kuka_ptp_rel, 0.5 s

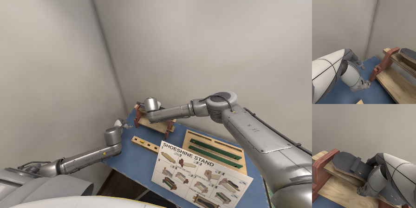R joints 79 10 -102 81 39 -70 125, 652 150 179, 4 14 -99, 97 -23 0, 52, tips 13 16 134, 25 84 135, 6 84 135, -11 85 131. L joints 0 50 -45 120 -17 -66 140, 525 303 148, 53 -40 -75, -52 -85 8, 23, tips 14 -24 134, 17 -78 136, 7 -47 80, -11 -44 71. Torso joints 923. Base. Camera 135 20 804, 69 14 -71, 20 -98 0

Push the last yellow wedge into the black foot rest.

R: PTP_REL {A1 0.03, A2 -0.08, A3 0.01, A4 -0.05, A5 0.04, A6 -0.05, A7 -0.01}
R: GRIP(37.1)
L: PTP_REL {A1 1.13, A2 -17.35, A3 -8.23, A4 -3.18, A5 -10.50, A6 -25.89, A7 1.59}
L: GRIP(23.0)
